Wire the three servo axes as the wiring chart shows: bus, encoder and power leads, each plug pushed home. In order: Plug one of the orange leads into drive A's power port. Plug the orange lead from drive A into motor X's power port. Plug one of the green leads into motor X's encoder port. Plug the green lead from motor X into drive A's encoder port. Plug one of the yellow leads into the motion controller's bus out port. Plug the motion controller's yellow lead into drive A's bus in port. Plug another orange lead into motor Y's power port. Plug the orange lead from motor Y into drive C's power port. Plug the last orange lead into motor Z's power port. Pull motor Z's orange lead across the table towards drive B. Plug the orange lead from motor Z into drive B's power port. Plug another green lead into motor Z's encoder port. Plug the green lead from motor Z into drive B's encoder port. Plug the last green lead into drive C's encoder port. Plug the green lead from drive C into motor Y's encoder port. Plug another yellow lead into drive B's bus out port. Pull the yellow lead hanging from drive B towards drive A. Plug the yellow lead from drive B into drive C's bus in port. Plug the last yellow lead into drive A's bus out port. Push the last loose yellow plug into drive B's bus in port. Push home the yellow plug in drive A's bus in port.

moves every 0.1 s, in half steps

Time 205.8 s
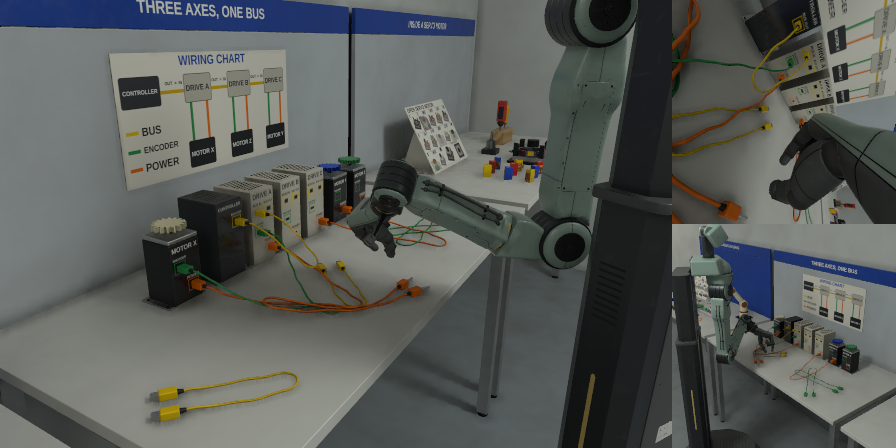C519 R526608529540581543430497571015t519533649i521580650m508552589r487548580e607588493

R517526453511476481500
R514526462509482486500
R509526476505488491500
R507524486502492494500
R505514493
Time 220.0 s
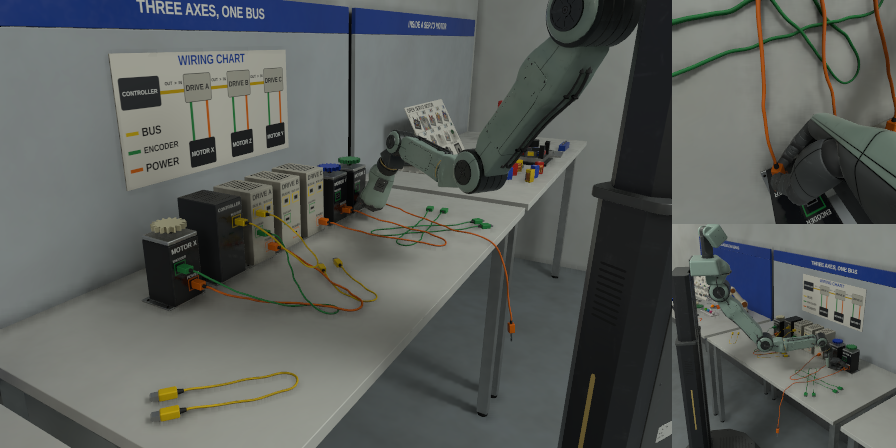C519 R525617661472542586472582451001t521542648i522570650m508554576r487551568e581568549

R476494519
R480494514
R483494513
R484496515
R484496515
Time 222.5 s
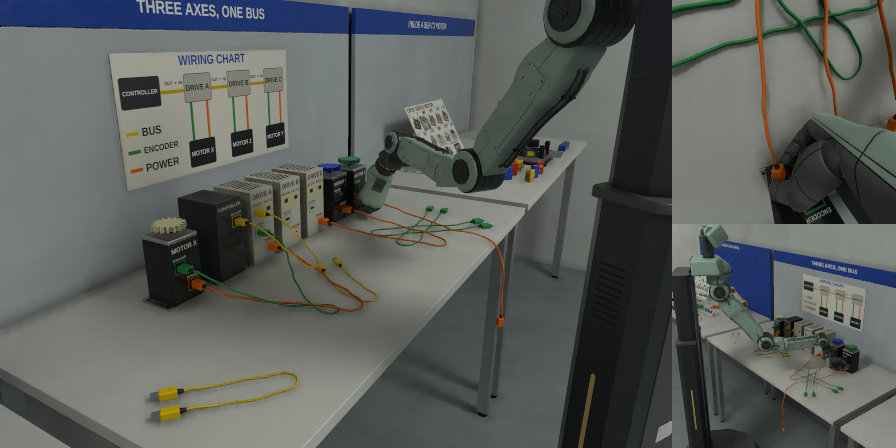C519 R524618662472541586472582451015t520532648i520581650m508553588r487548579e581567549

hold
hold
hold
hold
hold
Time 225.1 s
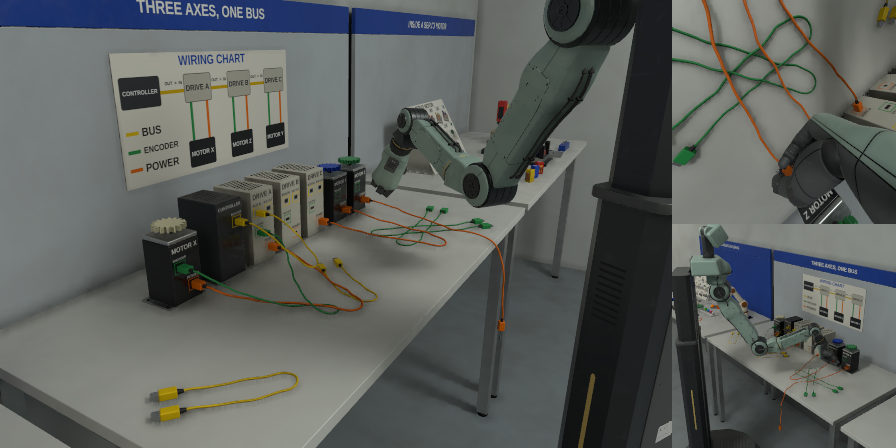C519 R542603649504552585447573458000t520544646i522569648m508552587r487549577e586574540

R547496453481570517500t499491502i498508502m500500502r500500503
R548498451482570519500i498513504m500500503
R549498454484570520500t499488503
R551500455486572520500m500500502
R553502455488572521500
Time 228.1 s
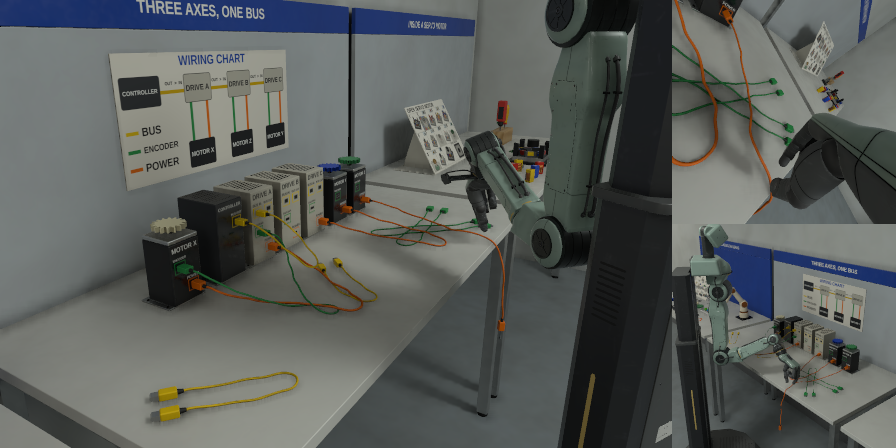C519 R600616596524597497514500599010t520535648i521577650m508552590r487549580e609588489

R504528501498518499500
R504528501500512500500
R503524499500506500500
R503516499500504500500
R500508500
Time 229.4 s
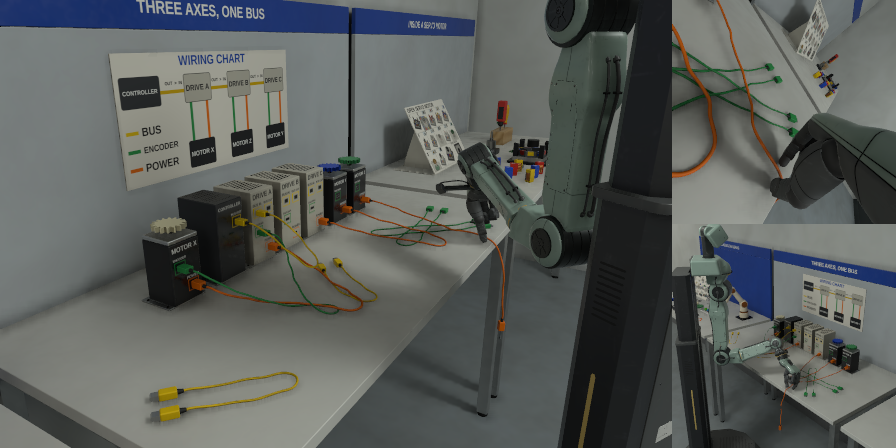C519 R601623596524597494524500597010t520535648i521577650m508552590r487549580e608588490

R500500500
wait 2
Rt500503500i500497500
Rt500505500i500495500
Ri500495500
Rt500504500i501495500
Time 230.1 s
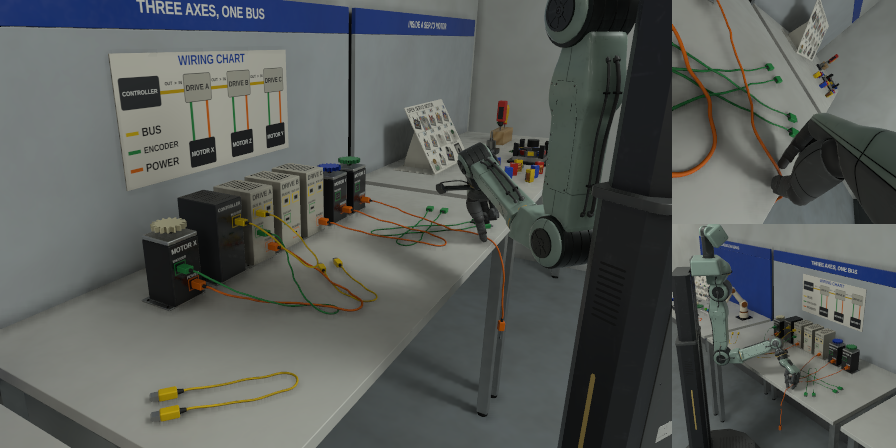C519 R601623596524597494524500597003t520540648i521572650m508552590r487549580e608588490

Rt500504500i501495500
Ri501495500
Rt499504500i500495500
Rt499504500i500495500
Rt500504500i501494500
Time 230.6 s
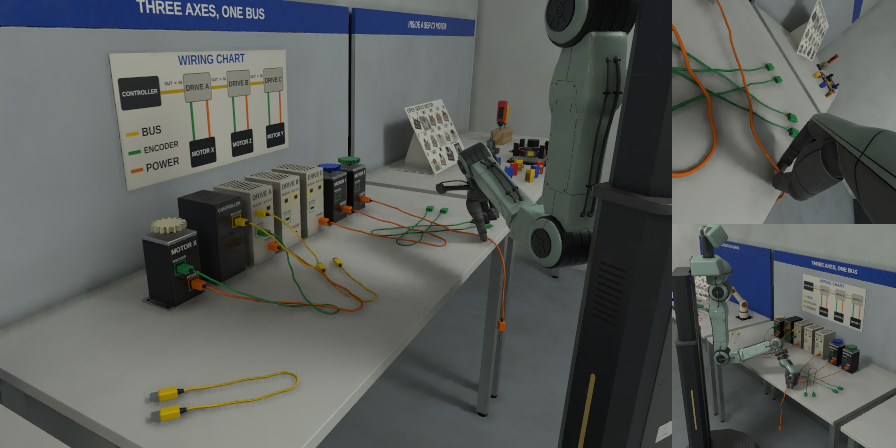C519 R601623596524597494524500597000t519544649i522566651m508552590r487549580e608588490

Rt500506500i501493499
Rt500507499i501493498
Rt500504499i500497499
Rt501508497i502491497m500500499r500500499
Rt501513496i502485495m500499496r500500496
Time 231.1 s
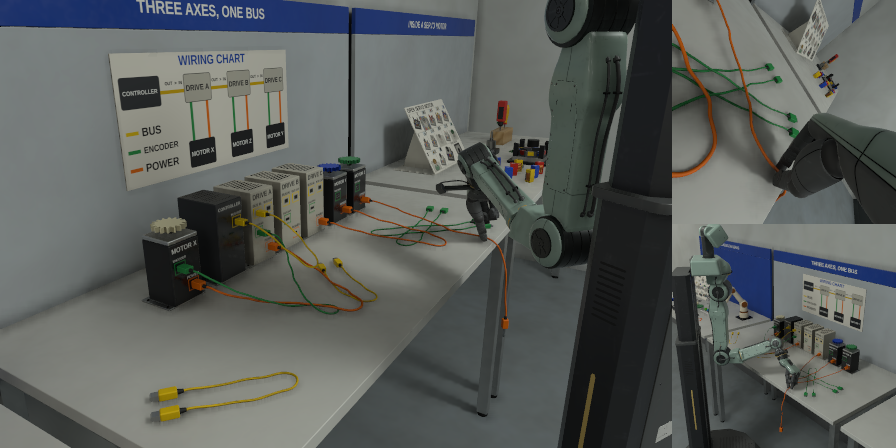C519 R601623596524597494524500597000t519546649i522565651m508552589r487549579e608588490

Rt502516495i503483494
Rm500500496r500500496
Rm500500496r500500497
Rm500500496r500500497
Rm500500496r500500497
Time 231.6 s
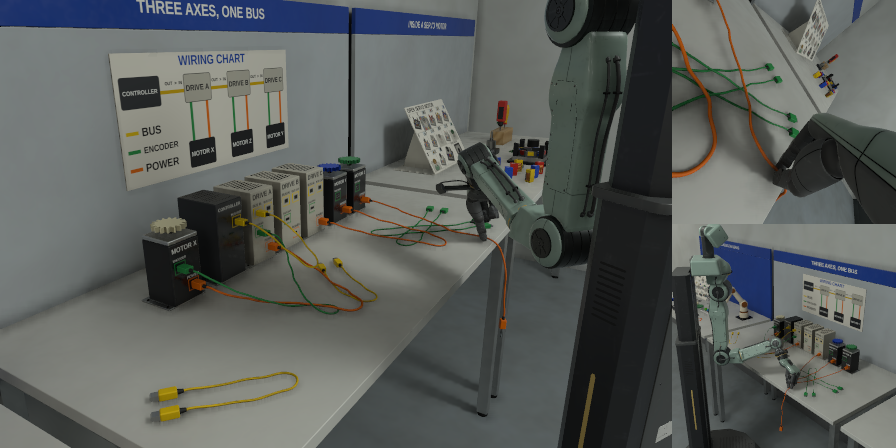C519 R601623596524597494524500597000t520547649i523564651m508552582r487549573e608588490

Rm500500496r500501497
Rm500500496r500501497
Rm500500497r500501497
Rm500501498r500501497
Rm500501498r500501498
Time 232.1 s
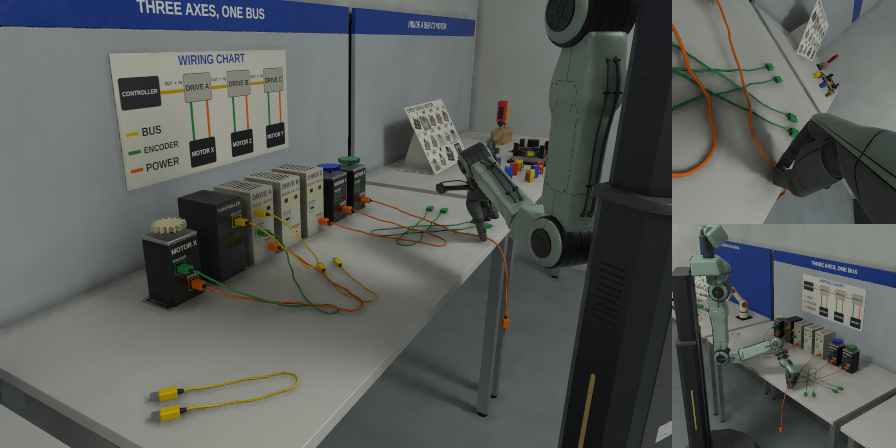C519 R601623596524597494524500597000t520547649i523564651m508552577r486550568e608588490

R498494499m500502498r500502498
R492486497500498500500
R484474492500496500500
R473466486500496500500
R465464481500496500500t501514495
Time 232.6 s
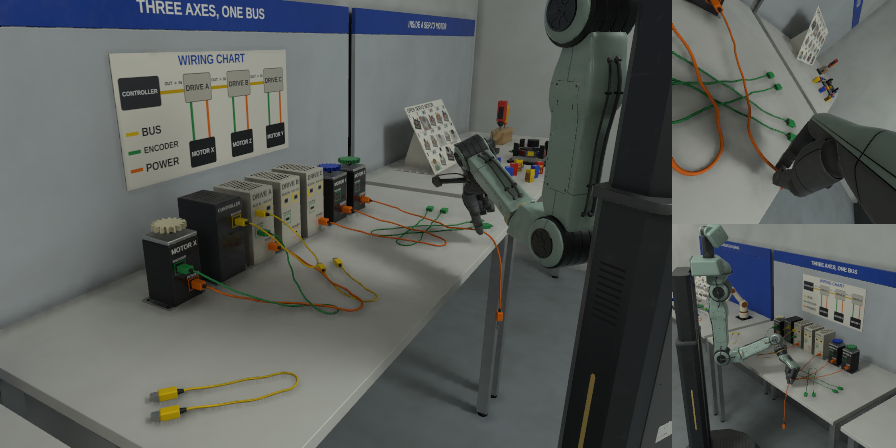C519 R596617594524597495522500598000t520547649i523564651m508554576r486552567e608588490

R461466479500494500500
R457466478500494500500
R455470477498494499500
R453474478498494499500
R451474478500494500500
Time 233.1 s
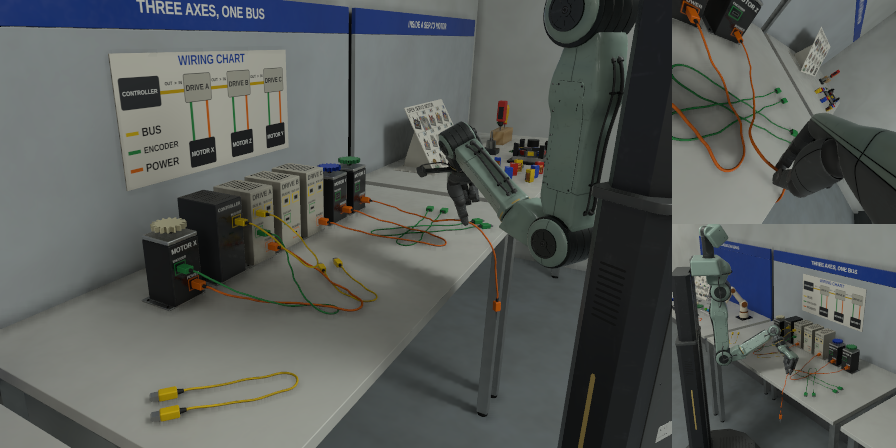C519 R584608588525597497516499599000t520547649i523564651m508554576r486552567e608588491

R451476478499494502500
R451478478497496501500
R448480479497496501500
R448482479499494502500
R447484481500494500500
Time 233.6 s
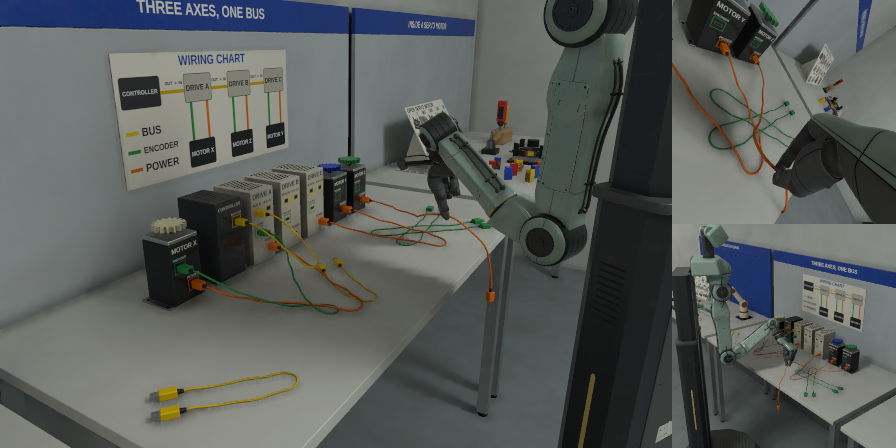C519 R569602581525597498511499599000t520547649i523564651m508554576r486552567e606588495

R447484481498494499500
R446486480497494501500
R445488482499494502500
R445490482500494500500
R444490484498494499500
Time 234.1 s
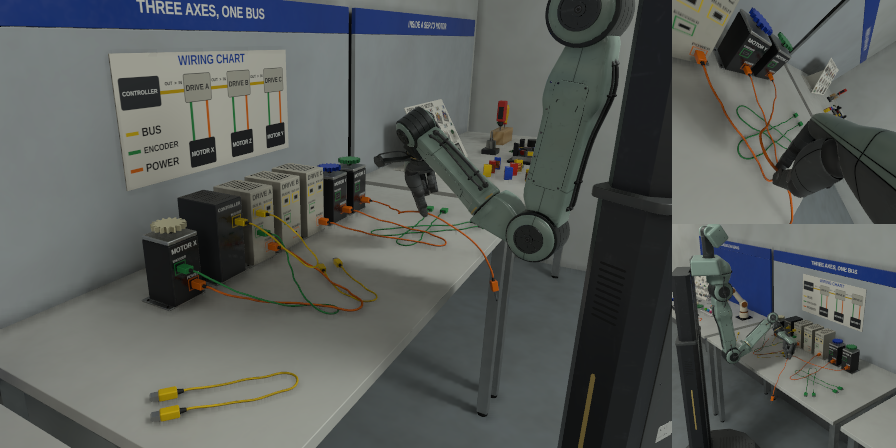C519 R554599576525597500505499600000t520547649i523564651m508554576r486552567e600588499

R443492486497494501500
R443492486499494502500
R443494486499494502500
R443496488499494502500
R442498489500494500500
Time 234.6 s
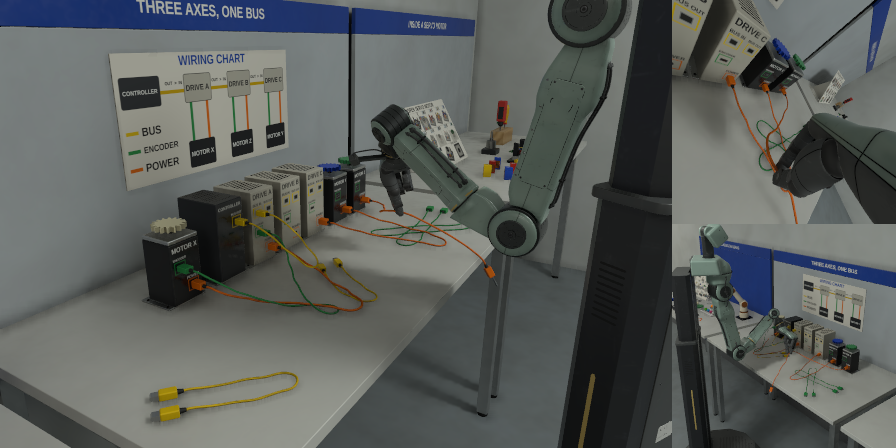C519 R538597573525597501500499600000t520547649i523564651m508554576r486552567e591586503

R441498491498494499500
R441500493499494502500
R442502496499494502500
R446504497499494502500
R449504499499496502500
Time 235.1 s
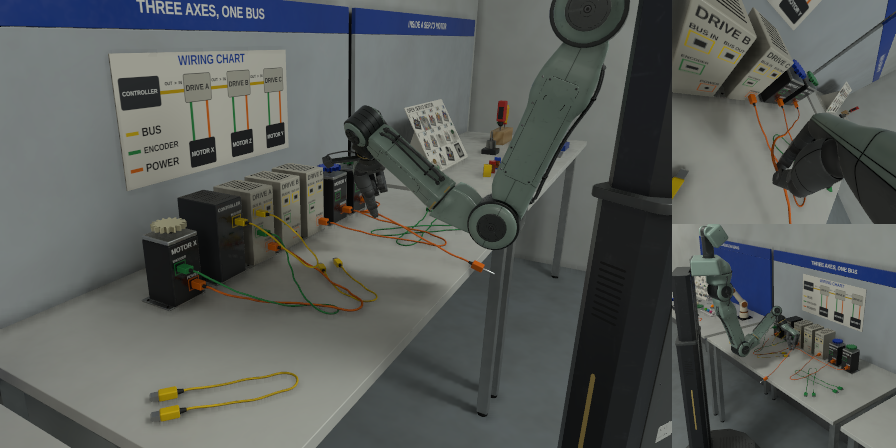C519 R522598572525597501495500600000t520547649i523564651m508554576r486552567e581584507

R458504499500496500500
R468504501
R480504501499498502500
hold
hold
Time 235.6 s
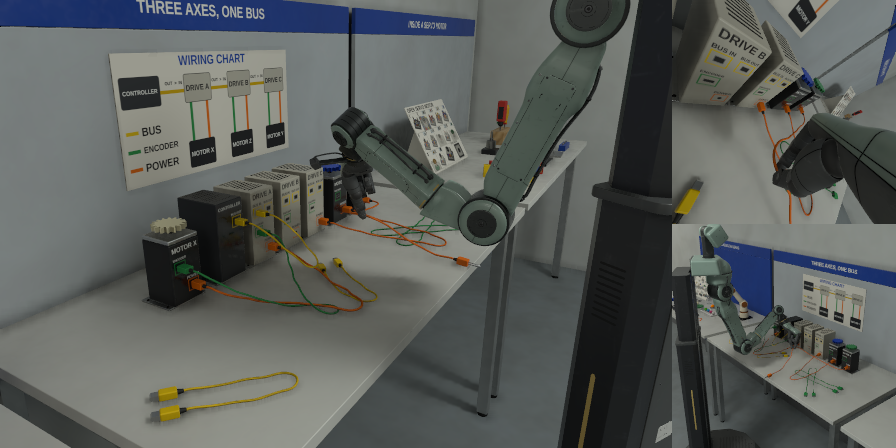C519 R516599572525597501493500600000t520547649i523564651m508554576r486552567e576582508

hold
R489500500501500504500
R478502503501500509500
R469504504500498513500
R462508505498498516500
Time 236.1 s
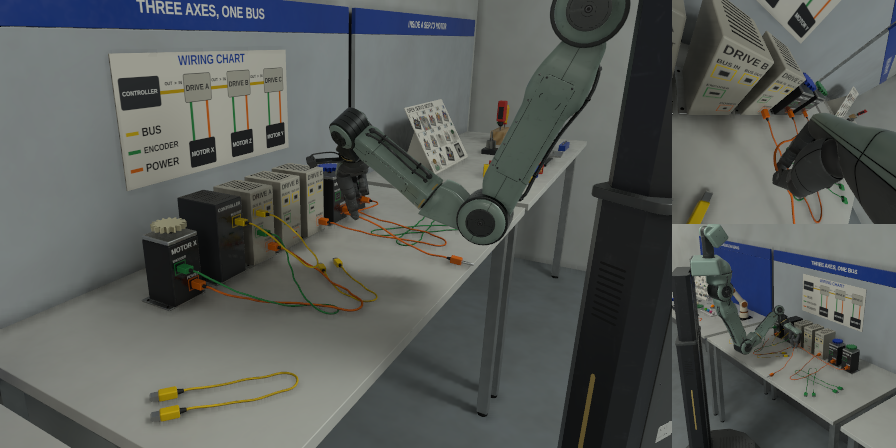C519 R510600573518598501492500600000t520547649i523564651m508554576r486552567e576582508

R457516506498500518500
R455522507499500521500
R457528506499500519500
R462534505498500516500
R468538505499500515500
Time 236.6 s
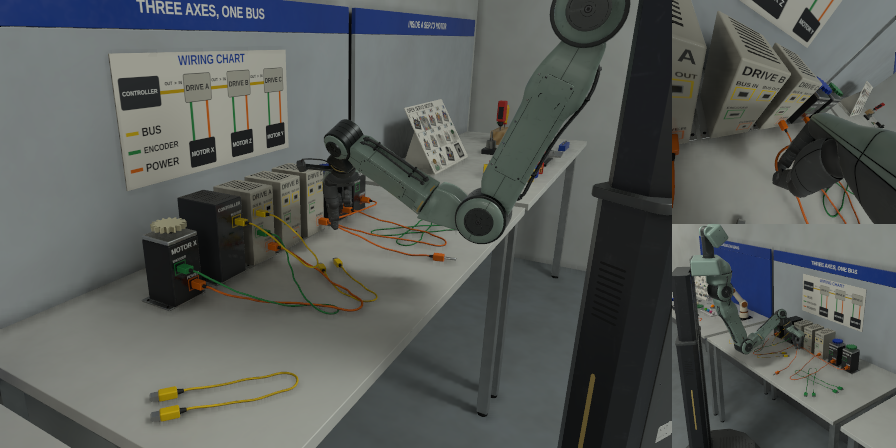C519 R498608574502600499493501600000t520547649i523564651m508554576r486552567e575582509

R473542503500500513500
R480542501500500511500
R489536500
R496528501501500504500
R498520499
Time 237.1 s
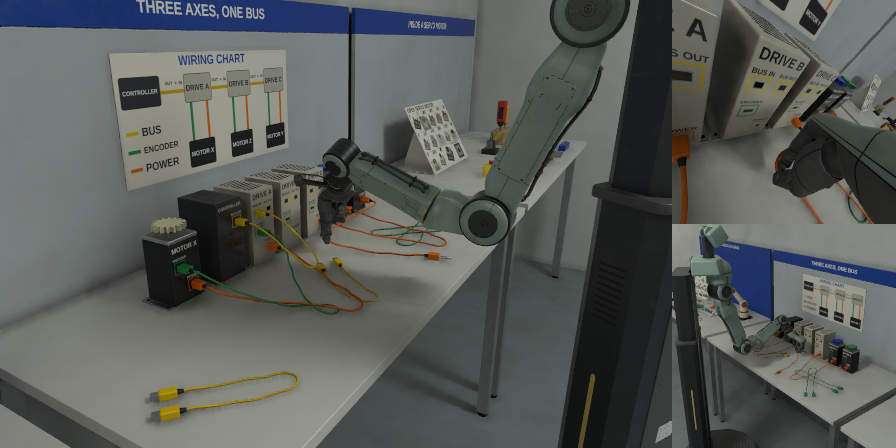C519 R494617575495600499493500600000t520547649i523564651m508554576r486552567e577582508

R500512500
hold
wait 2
Rt500507497i500492497m500499503r500499503
Rt500495499i499506499m500498508r500497508
Rt499487500i497518501m500499508r500499509
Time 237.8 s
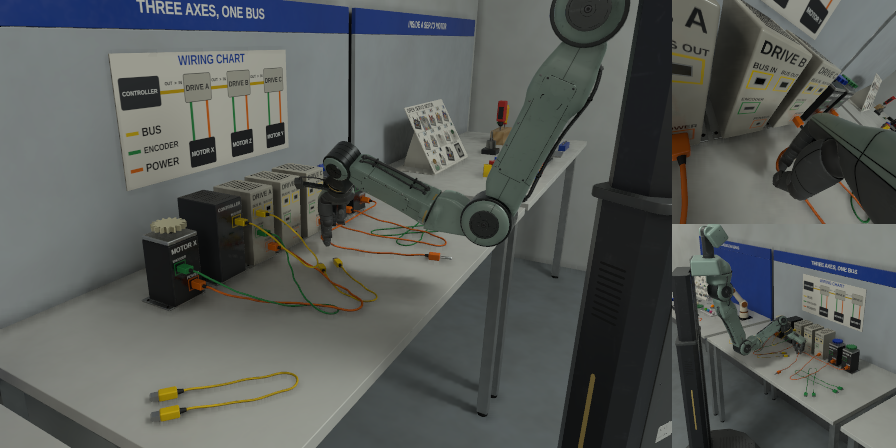C519 R494618575495600500493500600000t520545648i522567650m508552581r487550572e578583508

Rt500486500i498516499m500500507r500497508
Rt500489501i499513499m500500503r500499506
Rt500496500i499507498m500500503
Ri500501500m500500503
Ri500497501
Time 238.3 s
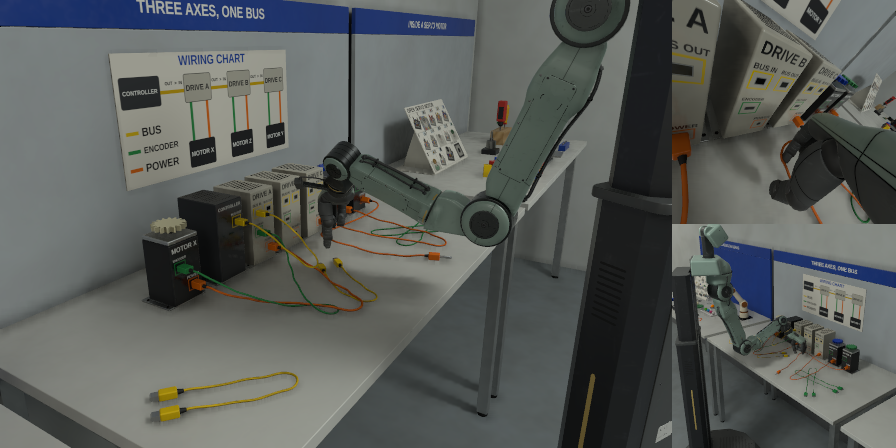C519 R494618575495600500493500600017t519532649i520584650m508552588r487549580e578583508

Rm500500502
R500498500i500497500
R502486501
R504472501
R508460501
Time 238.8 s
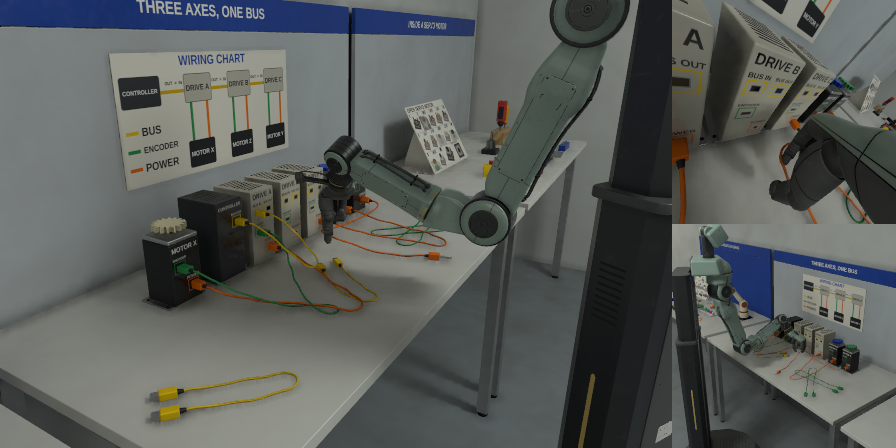C519 R494614575495600500493500600015t519532649i520580650m508552589r487549580e577582508

R511454500
R513458498
R515470501
R510486502
hold
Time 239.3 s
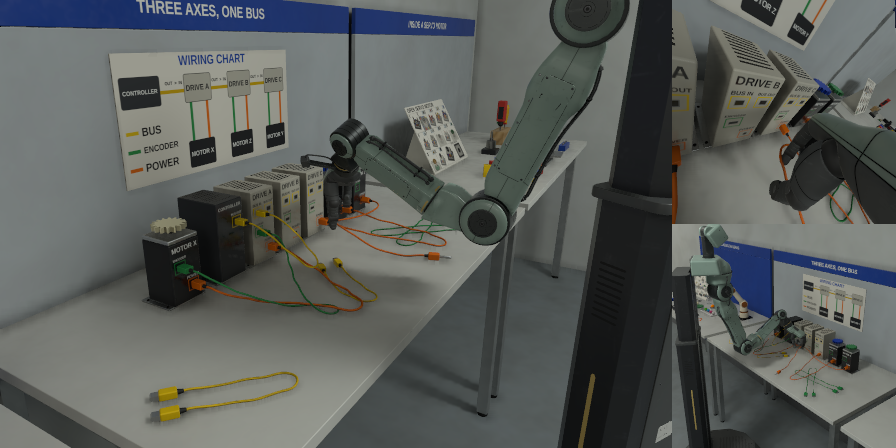C519 R497606575495600500493500600015t519532649i520580650m508552589r487549580e577582509

hold
hold
R509508503501500498500t500498500i500501500
R520516509500500494500t500495500i499505500
R532520518502500490500t500492500i499508500
R540520523502500488500t500490500i499510500
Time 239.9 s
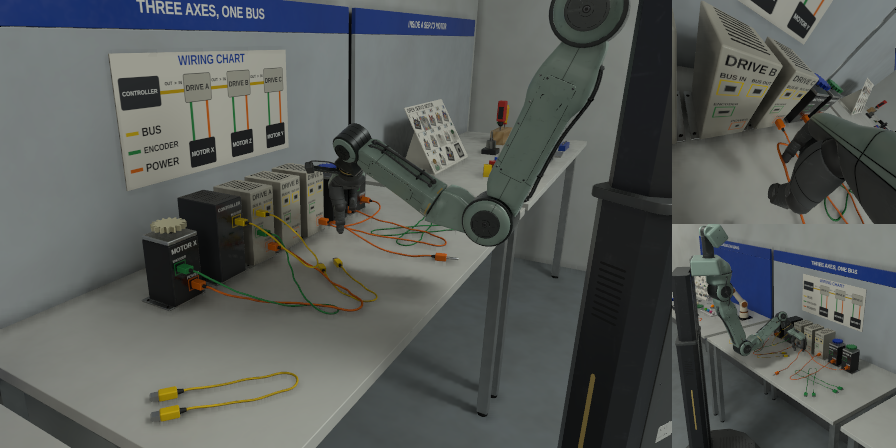C519 R503609578501600500493500600025t519526649i519587650m508552589r487549580e579583509

R542516524500500487500t500492500i500508500
R540508523500500487500
R535502519502500490500
R525498513501500492500
R512498507
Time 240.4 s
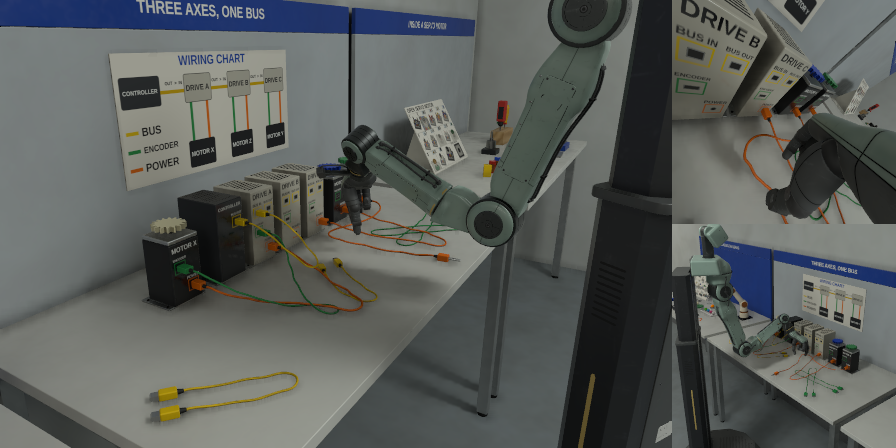C519 R513611583510600500493500600034t519520649i520593650m508552589r487549580e581583509

hold
R500500500
hold
R501500498t501503500i500498500
R501496485501494496500t501507500i500494500
R500492470501490492500t500510500i500491500
R499494455502486490500t500510500
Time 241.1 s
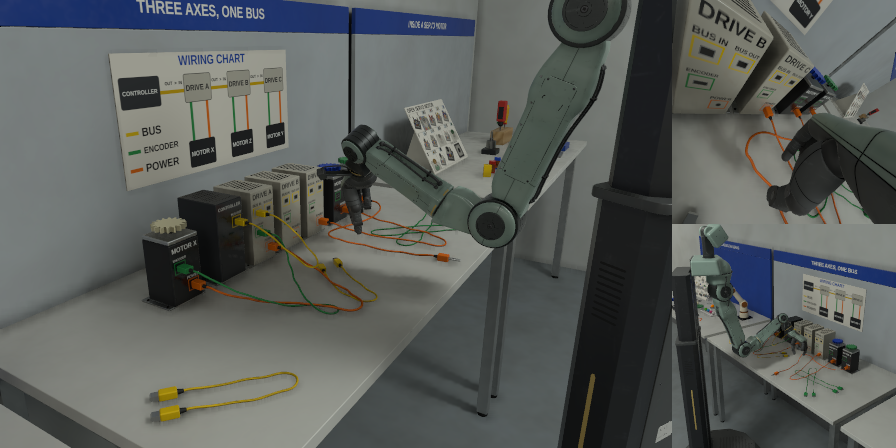C519 R513610580513599502489500599025t520526649i520588650m508552589r487549580e582584508

R501496445502480488500t500503500i501494500
R502498448502482488500t500503500i501495500
R502500460502486490500t500502499i500495499r500500499
R501502479t499500500i500498500r500500499
Rt500501500i500498500
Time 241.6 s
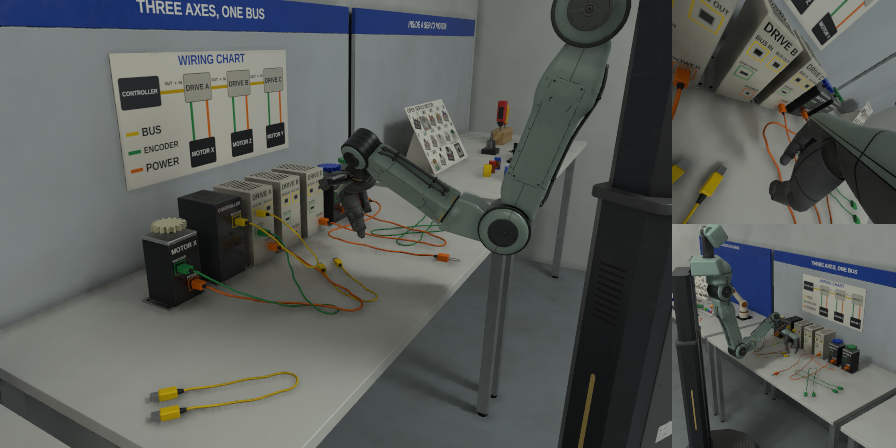C519 R514609569521597506475499597015t520532648i520580650m508552589r487549579e585585503

R499500502498500499500t501504499i501494499m500500499r500500499
Rt501500500i500499500m499500501r500500501
Rt500499500i500502500 B500500499
Rm500500501r500500501 B500500491
B500500478
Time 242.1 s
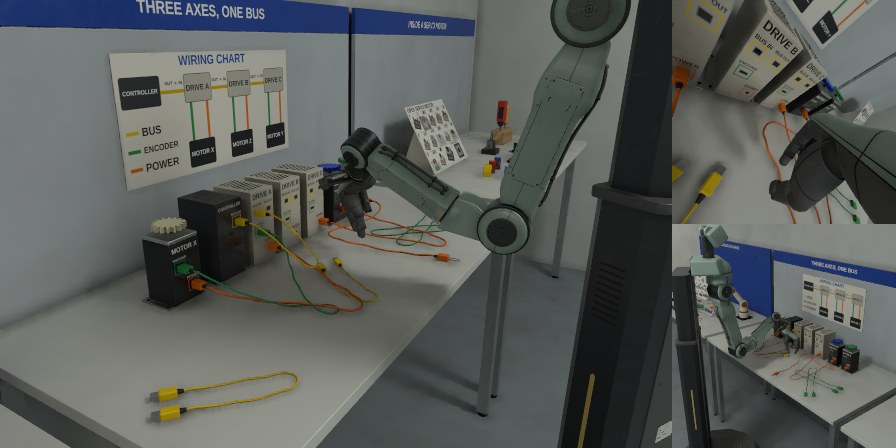C519 R514609569522597506475500597014t520532648i521579650m508552590r487549580e585585504

Ri499501500 B500500465
B500500455
R502500501 B500500449
B500500449
B500500454
